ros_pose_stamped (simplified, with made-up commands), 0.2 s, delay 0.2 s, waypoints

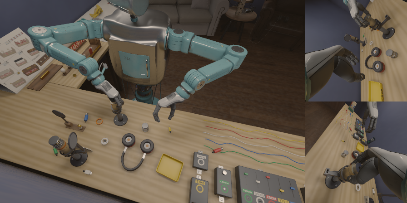R 437 -10 193, 1 0 -100, 39 92 0, 46, tips 15 16 125, 21 77 126, 4 77 125. L 487 268 231, 39 2 -92, -44 88 -17, 42, tips 15 -18 125, 21 -75 126, 4 -76 125. Base. Camera 834 302 823, -58 -15 -80, -26 97 0
right_pose: {position: {x: 0.4374, y: -0.0104, z: 0.1933}, orientation: {x: 0.201, y: 0.979, z: 0.001, w: 0.005}}
right_gripper: {position: 0.0458}
right_thumb: {thumb_x: 0.0150, thumb_y: 0.0161, thumb_z: 0.1248}
right_index: {index_x: 0.0214, index_y: 0.0770, index_z: 0.1255}
right_middle: {middle_x: 0.0040, middle_y: 0.0768, middle_z: 0.1251}
left_pose: {position: {x: 0.4870, y: 0.2678, z: 0.2315}, orientation: {x: -0.240, y: 0.950, z: -0.037, w: 0.198}}
left_gripper: {position: 0.0424}
left_thumb: {thumb_x: 0.0149, thumb_y: -0.0182, thumb_z: 0.1246}
left_index: {index_x: 0.0213, index_y: -0.0754, index_z: 0.1257}
left_middle: {middle_x: 0.0045, middle_y: -0.0758, middle_z: 0.1254}
base: {forward: 0.0000, left: 0.0000, turn_left: 0.000}

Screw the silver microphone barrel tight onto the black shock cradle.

right_pose: {position: {x: 0.4380, y: -0.0103, z: 0.1936}, orientation: {x: -0.129, y: 0.992, z: 0.002, w: 0.005}}
right_gripper: {position: 0.0464}
right_thumb: {thumb_x: 0.0148, thumb_y: 0.0162, thumb_z: 0.1248}
right_index: {index_x: 0.0213, index_y: 0.0772, index_z: 0.1255}
right_middle: {middle_x: 0.0040, middle_y: 0.0763, middle_z: 0.1251}
left_pose: {position: {x: 0.4872, y: 0.2671, z: 0.2310}, orientation: {x: -0.239, y: 0.950, z: -0.038, w: 0.197}}
left_thumb: {thumb_x: 0.0150, thumb_y: -0.0180, thumb_z: 0.1246}
left_index: {index_x: 0.0212, index_y: -0.0755, index_z: 0.1257}
left_middle: {middle_x: 0.0045, middle_y: -0.0759, middle_z: 0.1253}
base: {forward: -0.0003, left: 0.0003, turn_left: 0.000}
